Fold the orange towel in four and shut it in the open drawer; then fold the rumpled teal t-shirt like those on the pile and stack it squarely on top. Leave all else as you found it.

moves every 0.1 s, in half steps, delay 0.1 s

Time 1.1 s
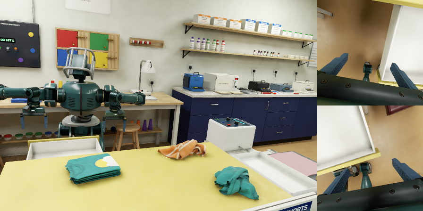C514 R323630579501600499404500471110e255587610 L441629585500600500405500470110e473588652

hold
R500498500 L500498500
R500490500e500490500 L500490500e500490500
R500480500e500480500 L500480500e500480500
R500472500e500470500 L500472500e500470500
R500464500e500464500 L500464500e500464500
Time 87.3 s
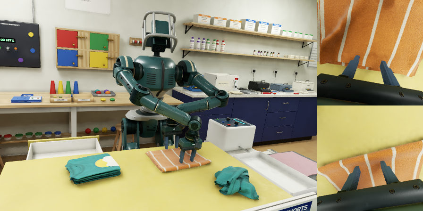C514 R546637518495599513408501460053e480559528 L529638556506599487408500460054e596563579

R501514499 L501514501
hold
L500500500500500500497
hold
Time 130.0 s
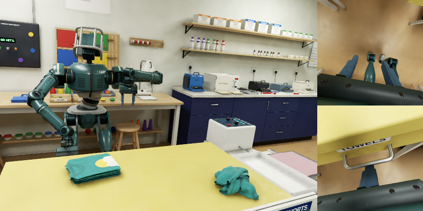C514 R391669529519585452407500463000e321587588 L456595622500600500407500464061e502552680

hold
hold
R501500499
hold
R500498503500500500510 L499498499
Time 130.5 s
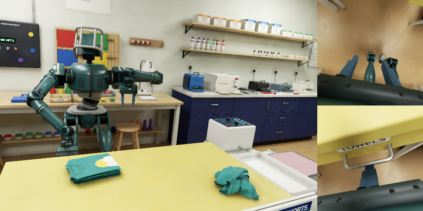C514 R391669529519585451407500463000e321587588 L456595621500600500407500464061e502552680

R495494514500500500506 L498490493
R488486533503500500509 L497478486500502500503
R474476556506500503500 L491464475500506500500
R469466573507500504514 L488454466500508500506
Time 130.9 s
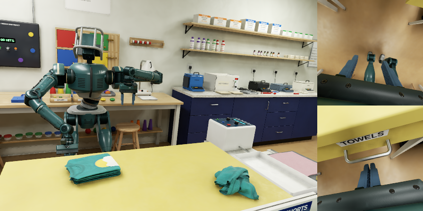C514 R388665536519586453407500463010e315585587 L455591618500600500406500465064e501550676

R468458577510500504500 L488452466500508500500
R471454574510500504507 L491456466500506500503
R475448564510500504500 L491466469500506500500
R477446556511498505506 L492478470499506499500e484476479
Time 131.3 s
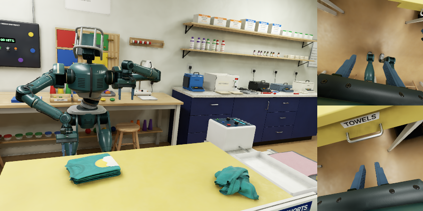C514 R382655551516589459407500463025e304578588 L453581611500600500404500470070e497546669

R481442546513492507500 L494488475499506499500e485478483
R485438541514486508507 L495492476500504500500
R485432539514484511500 L495494476
R487428537514484511506 L495496476500502500500
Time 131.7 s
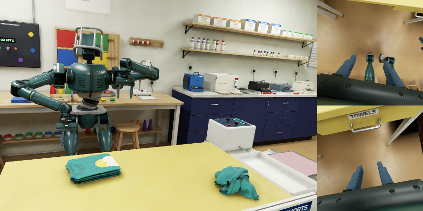C514 R378642561514594468411498455038e298570588 L452579605500600500404500473070e494543665

R488426536513484510500 L495496479500504500500
R488422533514486508506 L495496479500504500500
R488418530514486508500 L495496479e490492487
R488416527513484510506 L497498480500502500500e490486490
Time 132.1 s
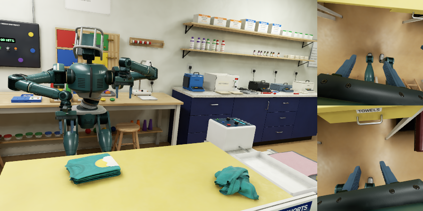C514 R375625568511597479416498445050e295562588 L451578601500600500403500476070e491542661

R489412526513484510500 L497498483500504500500
R492406523513484510507 L497498483499504499500
R493402519514486511500 L497498486499504499500
R493400516516486510505 L498498487
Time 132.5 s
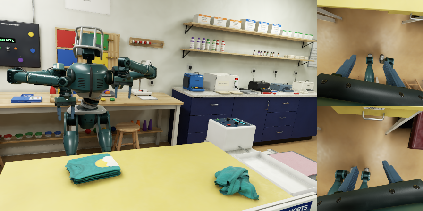C514 R373604573506599490424498436063e295553588 L450578597500600500402500478070e489540659

R495400511514486508500e516452501 L500500489500502500500
R495410509512486508500 L500500492500502500500
R499432504507490507500 L501500496
R500458503504494504500 L501500499499502501500
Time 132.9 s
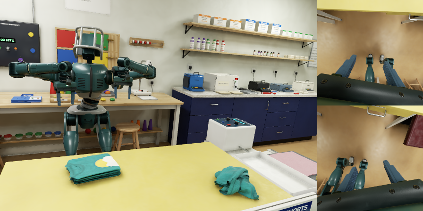C514 R372585575501600499430500428068e299544589 L450578595500600500402500480070e488540658

R500482500
R500496500500500500503
hold
hold
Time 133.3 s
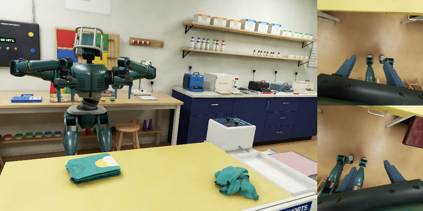C514 R372583576500600499431500428071e299543589 L450578595500600500402500481070e488541658

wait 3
B501503500
B504506500
L501500499 B507510499
R501500499 B509514499
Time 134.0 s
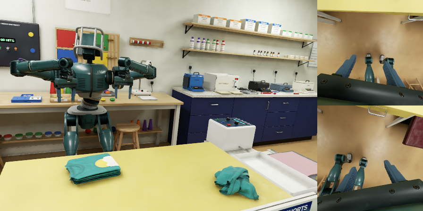C514 R373583576500600499431500428071e300543588 L451578595500600499402500480070e490541658

B511518499
B513521500
B515524500
B516528499
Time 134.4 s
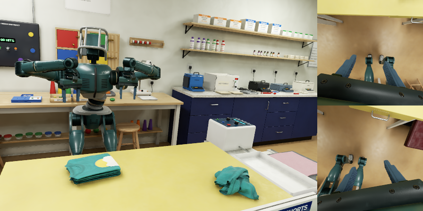C514 R383583574500600499431500428071e312543586 L461578593500600500402500481070e501540655

B518530499
B520532499
B521534499
B522536498
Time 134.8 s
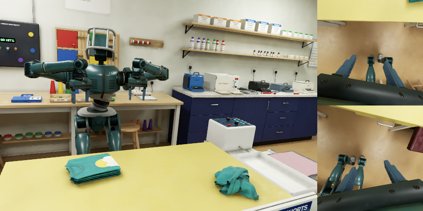C514 R398583571500600499431500428071e328543584 L476578590500600500402500481070e517540652

B523537499
B523537499
B523538499
B524538498
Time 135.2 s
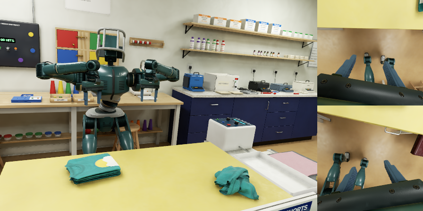C514 R417583568500600499430500428071e346543581 L495578586500600500402500481070e536540648

B524538499
B523537499
B522536499
B521534499
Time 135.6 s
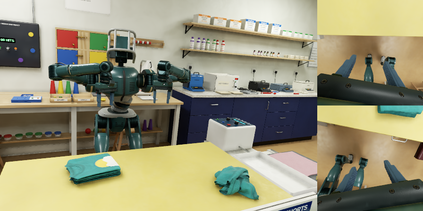C514 R433583564500600499430500428071e361543579 L512578583500600500402500482070e550540645

B520532499
B519530499
B517528499
B515525499
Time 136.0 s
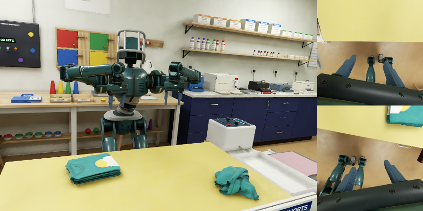C514 R451583561500600499430500429071e380543575 L530578579500600500402500482070e570540641

B513521499
B511518499
B509515500
B507511500
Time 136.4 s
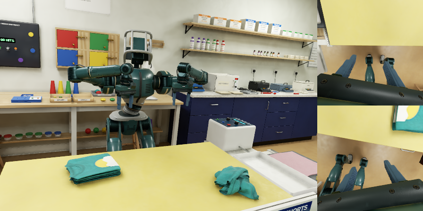C514 R461583559500600499430500429071e389543574 L540578577500600500402500482070e580541639

B504507500
B502503500
B506502500
B516503500
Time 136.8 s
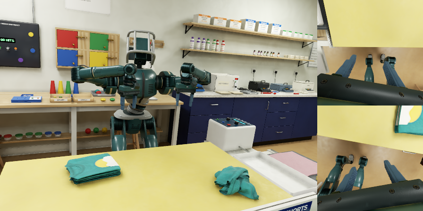C514 R464583559500600499430500429071e392543572 L543578577500600499402500482070e582541638

B528506499
B540509499
B550512500
B557513500
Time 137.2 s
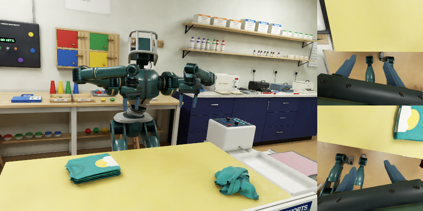C514 R471583547500600499430500429071e401543559 L550578565500600499402500482070e591540624

B560514499
B561514499
B560514500
B554512500
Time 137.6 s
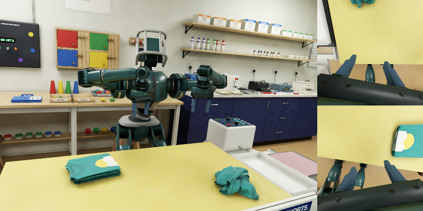C514 R484583527500600499429500429071e412543542 L563578545500600499402500483070e603540607

B547511500
B537509499
B525506499
B512502500
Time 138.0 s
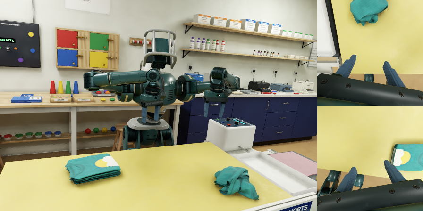C514 R498583508500600500429500429071e425543522 L576578526500600500402500483070e616540587

hold
hold
hold
hold
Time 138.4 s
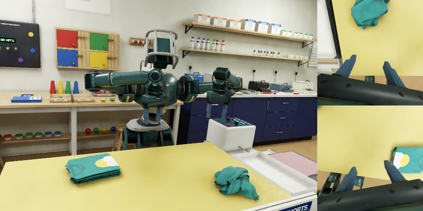C514 R498583507500600499429500429071e426543522 L576578525500600500402500483070e616540586

hold
hold
R506504500499498499500 L504508493
R513510498499494499500 L508518483500498500507
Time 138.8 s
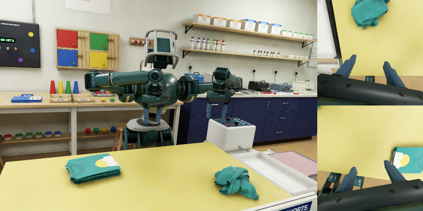C514 R498583507500600499429500429071e426543521 L577578524500600499402500483070e616541586

R520520497498490496500 L513530469
R528528494497486494500 L516542457500496500510
R532532495496484493500 L520550450500494500500
R535532495496482493500 L523552447500496500505
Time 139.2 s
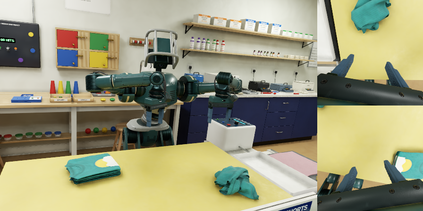C514 R503588506504600498436500423071e429546520 L580585517500600500402500480083e614545582

R535532495496482493500 L523552447500496500500
R537534494496484493500 L521552449500496500505
R535534495496484493500 L520550447500494500500
R534532494496482493500 L523550447499494499506
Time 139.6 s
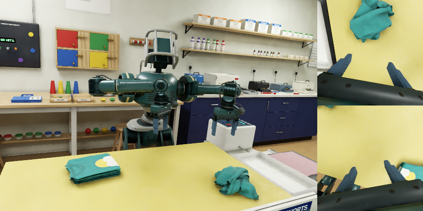C514 R511595505509599495446501416071e433550518 L585597505499600501403500477093e608550575

R534530494496482493500 L521550449499496499500
R532528495496486493500 L520546453500496500500
R523522497497490494500 L513534466
R514514500498492496500 L509522479499498499500
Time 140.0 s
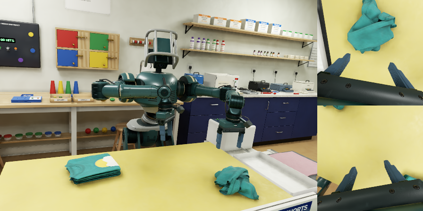C514 R518601504514599493457500410071e436553517 L589607495499600501404500473099e600555568

R507506501 L504510490
R503502500
hold
hold
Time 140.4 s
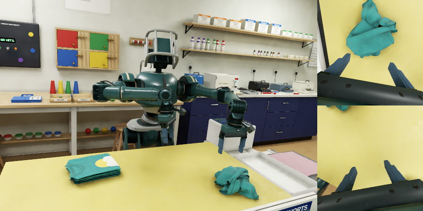C514 R520603503516599493459500409071e436554517 L590609493500600500404500473099e599556568

L500500500
hold
L502502504500500500494
L505508513500498500500
L508518527500496500478
L512530542499494501500
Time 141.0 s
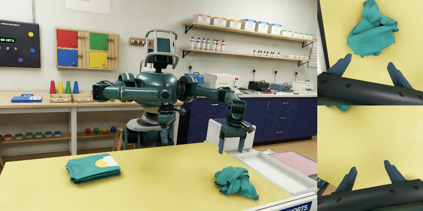C514 R519603503516599493459500409071e436554517 L591611496500600500404500472084e603557570

L514540546499492501467
L512546542501492501500
L509550531501492501472
L508554521500494500500
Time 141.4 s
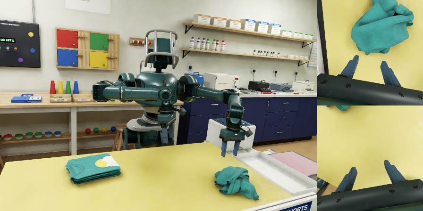C514 R519603503516598493459500409071e436554517 L593621505500600500406500466048e612561578

L505556513500496500486
L502558507
L502552504
L501538501
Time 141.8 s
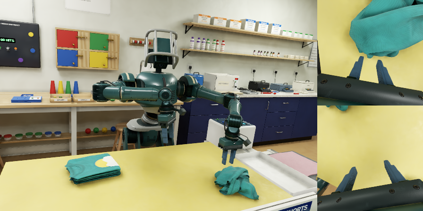C514 R519603503516599493459500409071e436554517 L594633507500600500407500464034e613567579

L500520500
L499508499
L500500500500500500497
L500500500500500500497
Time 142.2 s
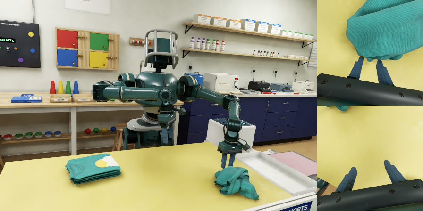C514 R519603503516599493459500409071e436554517 L594635507500600500407500464031e612568579

hold
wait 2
L500512500
L501524499
L501530499
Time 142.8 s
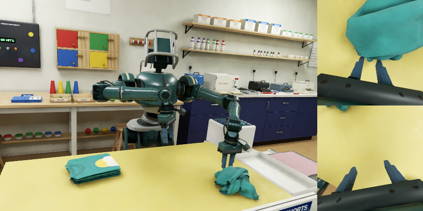C514 R519603503516599493459500409071e436554517 L594637507500600500407500464031e612569579

L500528500499502499500
L500518500
hold
L500500500
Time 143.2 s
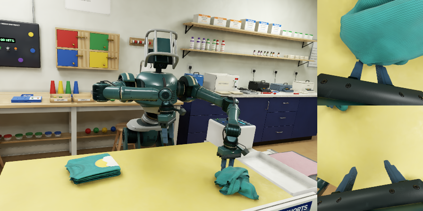C514 R520603503516599493459500409071e436554517 L594642507500600499406500465031e611571578

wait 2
L500502500
hold
L500504500
L500504500500500500490
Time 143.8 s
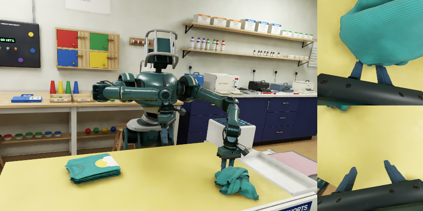C514 R519603503516599493459500409071e436554517 L594642507500600499406500465031e611571578

L500504500500500500490
L500502500500500500490
L500502500
L500502500501500501493
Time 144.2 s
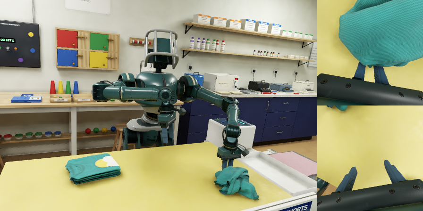C514 R519603503516599493459500409071e436554517 L594643507500600499406500465020e611571578

L500504500
L500504500500500500500
L499502501
L499502501500500500494
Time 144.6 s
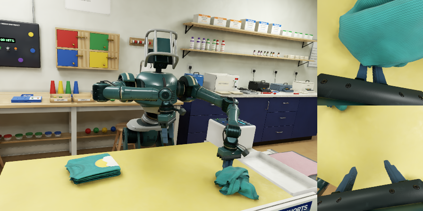C514 R519603503516599493459500409071e436554517 L594643507500600500406500465014e611571578

L500502500
L500502500500500500503
hold
L500502500500500500495
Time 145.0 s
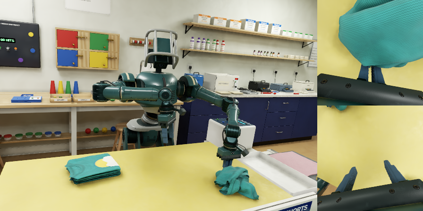C514 R519603503516599493459500409071e436554517 L594643507500600499406500465009e611571578

hold
hold
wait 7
R496500502499500499500 L500492500
R490500504497500494500 L500478500499502499500
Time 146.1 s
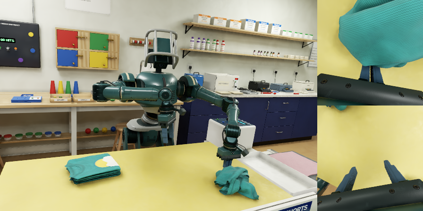C514 R519603503516598493459500409071e436554517 L594643507500600500406500465005e611571578

R483498506496500490500 L499452499494502497500
R478498509494500489500 L497432500491504497500
R475498512493500487500 L496424502491504497500
R475498512494500486500 L492422500491504497500
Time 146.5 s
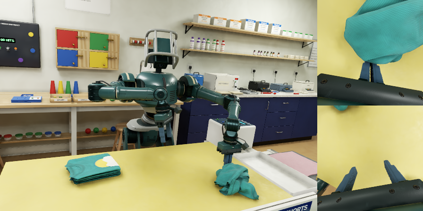C514 R515602505523597489459500409071e427555519 L594631507502600495406500467005e615565581

R475498509494500486500 L490420502490506496500
R475498509494500486500 L489422503490506496500
R475498509494500486500 L489424503491504497500
R475496509494500486500 L487422502490504499500
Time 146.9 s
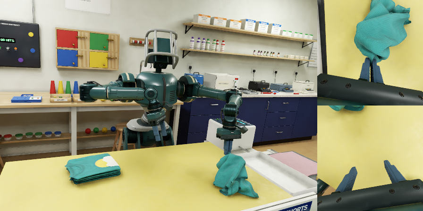C514 R510602507533593485459500409071e415557524 L592614507504599487404500471005e618557584

R476496508494500486500 L486422503490506499500
R476498508494500489500 L485424505490508499500
R476498508496500490500 L480426506489508497500
R478496506496500490500 L478426506489508497500
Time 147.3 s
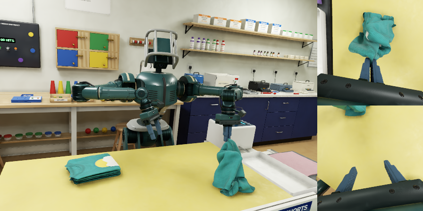C514 R504601509542589480459499409071e406559530 L588598508505598480403499475005e619551587

R478496506496502490500 L475426506489508497500
R478496506496502490500 L473426508490506499500
R478496506496500490500 L472426509490506499500
R478496506496500490500 L469426509489508497500
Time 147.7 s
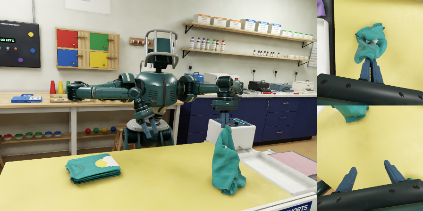C514 R500600510547585477458499409071e400560534 L584583509505596472402499480005e619546588

R480496506496500490500 L468426508489508497500e492464503
R480496506496500490500 L468426508489508497500e489460503
R479496505497502489500 L469426509490508499500
R479496505497502489500 L469426509490508499500
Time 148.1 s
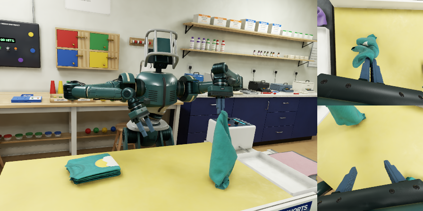C514 R495599511555580474458499409071e391561544 L576565511505593463401500486005e616536589

R480498503494500489500 L473426508487508499500
R483498503494500486500 L473426508486508497500
R483496503493502485500 L472424506486508497500
R483496503491502483500 L473424505484508499500
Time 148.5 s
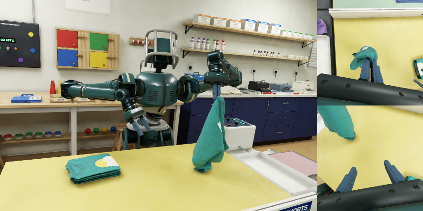C514 R491599512562573470457500410071e384561553 L570549513504589454400500492004e614529589

R484498502491502483500 L476426505486508500500
R487496502493502485500 L478432506486506500500
R489496500496500490500 L482450505489504500500
R492498500498500493500 L487468502493504499500
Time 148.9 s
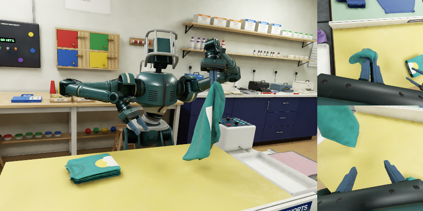C514 R487598512569563465456499410071e380560562 L564533514501583445400500497004e611524590

L496486499
hold
hold
hold
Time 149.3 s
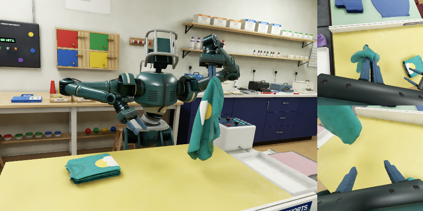C514 R487598512571562465456500410071e379560563 L563530514501582443400500499004e610523590

L500500500
hold
hold
hold
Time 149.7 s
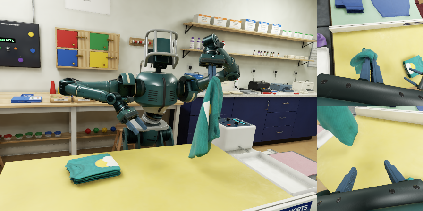C514 R487598512571562465456500410071e379560563 L563531514501582443400500499004e610523590

R500496500 L500496500
R500486500e500486500 L500486500e502482504
R500472500e500470500 L499472501e502468504
R500460500e500460500 L499460501e501460501
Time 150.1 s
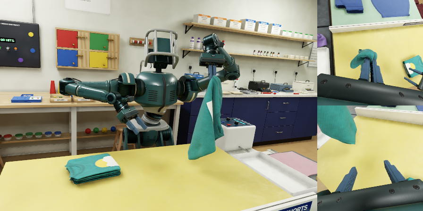C514 R487595512571562465456500410071e379557563 L564528514501582443400500498004e610519590

R500452500e500458500 L500450500e499456501
R500448500e500458500 L500448500e497454500
R500454500e500460500 L500454500e500458500
R500460500e500460500 L500460500e501460501
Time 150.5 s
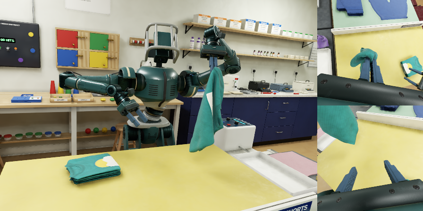C514 R487585512571562465456500410071e379548563 L563518514501582443400500499004e610510590

R500462500e500458500 L500460500e501460501
R500458500e500458500 L500456500e501458501
R500458500e500458500 L500458500e501458501
R500458500e500458500 L500458500e501460501
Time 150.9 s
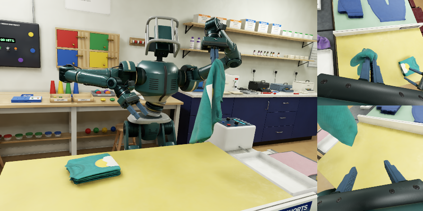C514 R487576512571562465456500410071e379539563 L563508514501582443400500499004e610500590

R500460500e500458500 L500460500e501460501
R500460500e500458500 L500460500e501460501
R500460500e500460500 L500460500e501460501
R500464500e500460500 L500464500e503464500
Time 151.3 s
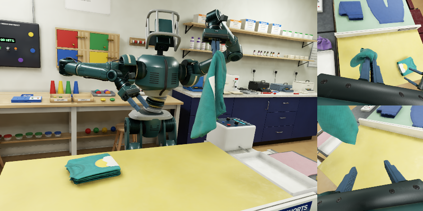C514 R487568512571562465456500410071e379532563 L563501514501582443400500499004e610494590

R500476500e500464500 L500476500e506472500
L500490500e504486501
hold
hold
